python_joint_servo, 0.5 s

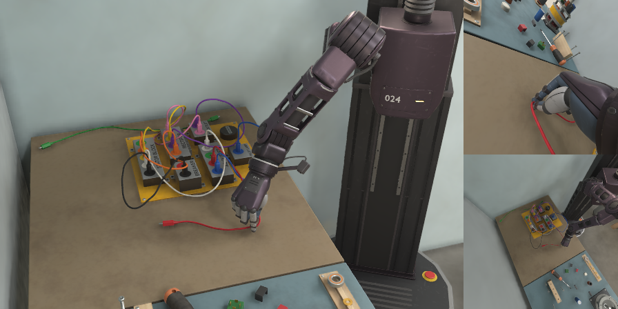R joints 119 -10 147 120 -30 -39 -134, 473 -300 17, -1 -9 -100, 97 -25 2, 0, tips 14 34 105, 20 42 105, 5 37 53, -8 36 47, -18 35 43. Torso joints 575. Base. Camera 1415 -99 829, -81 -21 -55, -24 97 -1
arm.servo_j([2.082, -0.170, 2.571, 2.098, -0.527, -0.683, -2.345])
arm.gripper.move(0.000)
arm.move_thumb(0.014, 0.034, 0.105)
arm.move_index(0.020, 0.042, 0.105)
arm.move_middle(0.005, 0.037, 0.053)
arm.move_ring(-0.008, 0.036, 0.047)
arm.move_little(-0.018, 0.035, 0.043)
torso.move(0.575)
base.move(0.000, 0.000, 0.000)

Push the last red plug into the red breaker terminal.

arm.servo_j([2.069, -0.177, 2.572, 2.096, -0.514, -0.690, -2.345])
arm.move_thumb(0.014, 0.048, 0.100)
arm.move_index(0.016, 0.030, 0.100)
arm.move_little(-0.018, 0.034, 0.043)
